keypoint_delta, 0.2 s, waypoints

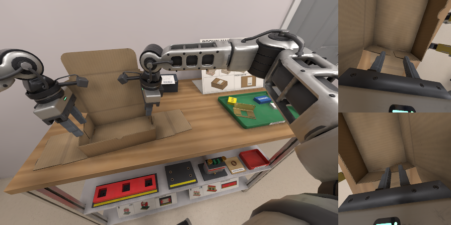R -85 303 378, -19 97 13, -29 -18 94, 21. L -299 295 281, 13 99 5, 32 0 -95, 50. Base. Head -22 40. Camera 1233, 0 64 77, 100 0 0

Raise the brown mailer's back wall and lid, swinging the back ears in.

R499514503503500499505504491 L498515509499500496497500504 B500500500 E500500
